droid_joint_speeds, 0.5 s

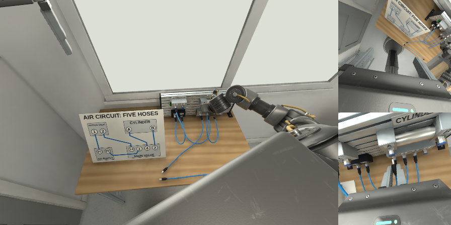R joints 15 55 -21 105 -65 -53 -62, 492 -478 160, 46 -19 -87, -38 -92 0, 12. L joints 162 1 -139 95 -34 68 -172, 450 81 678, 0 0 -100, 0 -100 0, 110. Torso joints 918. Base. Head -27 51. Camera 118 -35 808, 56 -29 -78, -46 -89 0

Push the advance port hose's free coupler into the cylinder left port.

[0.01, 0.00, 0.00, -0.04, 0.04, 0.03, -0.05, 1.00, 0.00, 0.00, 0.00, 0.00, 0.00, 0.00, 0.00, 0.00, 0.000, 0.000, 0.000, 0.000, 0.00, 0.00]
